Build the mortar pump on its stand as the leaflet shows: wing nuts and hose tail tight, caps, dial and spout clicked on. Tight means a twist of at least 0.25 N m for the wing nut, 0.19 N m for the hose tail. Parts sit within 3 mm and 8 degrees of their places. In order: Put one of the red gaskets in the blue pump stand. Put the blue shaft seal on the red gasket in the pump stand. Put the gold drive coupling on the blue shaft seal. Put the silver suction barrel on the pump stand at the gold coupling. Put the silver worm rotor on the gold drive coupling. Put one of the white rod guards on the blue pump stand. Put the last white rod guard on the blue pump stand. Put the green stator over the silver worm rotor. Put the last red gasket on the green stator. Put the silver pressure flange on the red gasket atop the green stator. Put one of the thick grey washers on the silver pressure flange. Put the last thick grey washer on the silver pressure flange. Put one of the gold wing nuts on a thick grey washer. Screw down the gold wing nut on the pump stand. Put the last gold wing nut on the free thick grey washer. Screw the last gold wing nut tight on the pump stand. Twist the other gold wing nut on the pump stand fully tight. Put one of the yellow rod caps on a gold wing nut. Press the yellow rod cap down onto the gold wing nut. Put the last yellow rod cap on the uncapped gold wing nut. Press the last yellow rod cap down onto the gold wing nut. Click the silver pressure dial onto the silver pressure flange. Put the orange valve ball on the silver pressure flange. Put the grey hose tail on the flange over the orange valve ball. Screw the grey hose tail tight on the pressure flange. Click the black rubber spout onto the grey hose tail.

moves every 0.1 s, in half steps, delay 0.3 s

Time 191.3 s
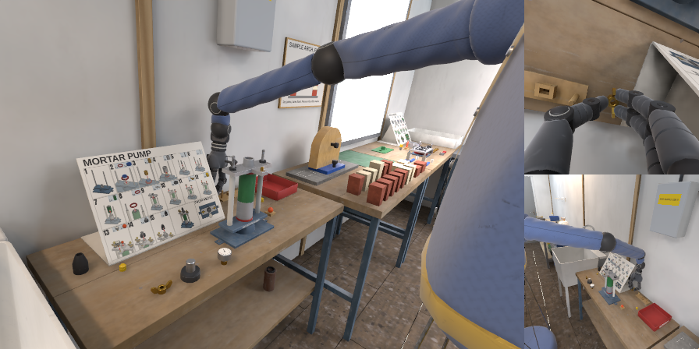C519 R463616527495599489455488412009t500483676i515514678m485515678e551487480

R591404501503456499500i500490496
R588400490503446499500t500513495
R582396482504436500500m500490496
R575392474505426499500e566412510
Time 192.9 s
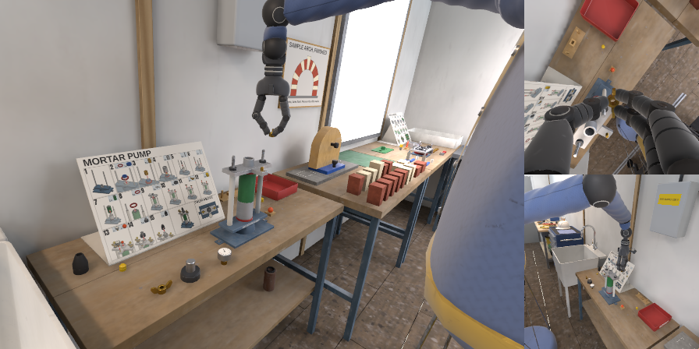C519 R512544502508600503599493490008t500484676i515513677m485515678e608422492

R495536481e477520503
R502530497
R503516499499500502500t500508496i500494498m500493497
R499504497
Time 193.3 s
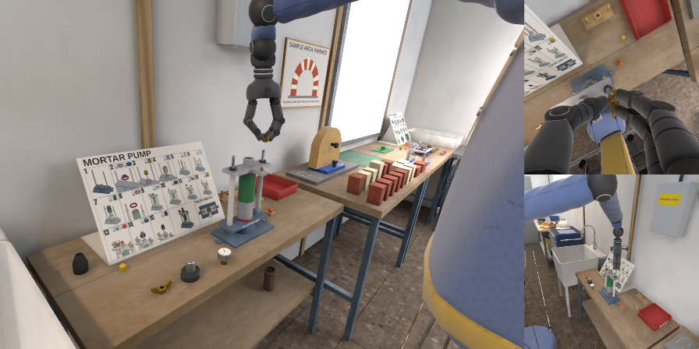C519 R506548490511599506594487531008t500484676i515513677m485515678e596418489

hold
Rt500509497
hold
hold
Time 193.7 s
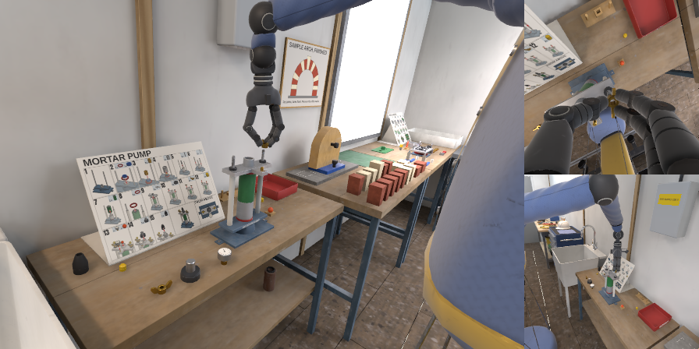C519 R506552490511599505594488532009t500483676i515514677m485514677e595420490

hold
R501498498
hold
hold
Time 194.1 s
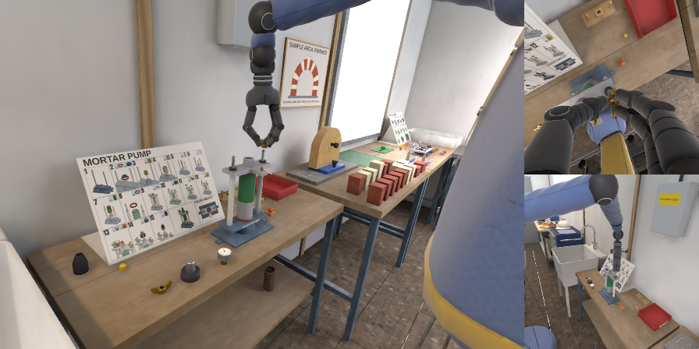C519 R506552490511599505594488531009t500483676i515514677m485514677e595420490

hold
R498500496499500502500
R498504496497500505500
hold
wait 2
